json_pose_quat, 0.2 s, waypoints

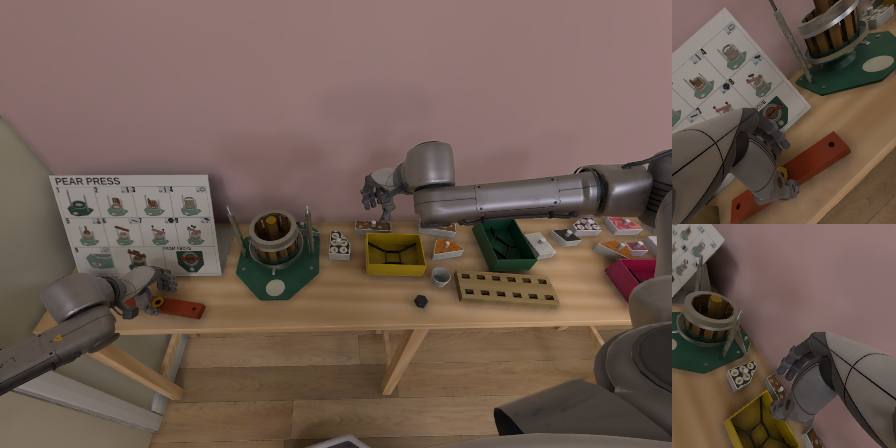R 594 -247 1080, 1 0 -100, 98 19 1, 39, tips 14 23 134, 25 78 136, 7 78 135, -11 79 131. L 601 317 896, 0 0 -100, -91 41 0, 48, tips 13 -18 134, 24 -83 136, 6 -83 135, -11 -84 131. Base. Head -15 48. Camera 132 -20 1599, 64 -17 -75, -26 -97 0
{"right": {"position": [0.594, -0.247, 1.080], "rotation": [0.003, 0.635, 0.773, 0.005], "gripper": 0.039, "thumb": [0.014, 0.023, 0.134], "index": [0.025, 0.078, 0.136], "middle": [0.007, 0.078, 0.135], "ring": [-0.011, 0.079, 0.131]}, "left": {"position": [0.601, 0.317, 0.896], "rotation": [0.000, -0.541, 0.841, -0.001], "gripper": 0.048, "thumb": [0.013, -0.018, 0.134], "index": [0.024, -0.083, 0.136], "middle": [0.006, -0.083, 0.135], "ring": [-0.011, -0.084, 0.131]}, "base": [0.000, 0.000, 0.000], "head": [-0.263, 0.839]}

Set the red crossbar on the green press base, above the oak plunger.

{"right": {"position": [0.561, -0.291, 1.070], "rotation": [0.000, 0.632, 0.775, 0.004], "gripper": 0.040, "middle": [0.007, 0.079, 0.135], "ring": [-0.011, 0.079, 0.132]}, "left": {"rotation": [-0.001, -0.539, 0.842, -0.002]}, "base": [0.000, 0.000, 0.001], "head": [-0.260, 0.838]}
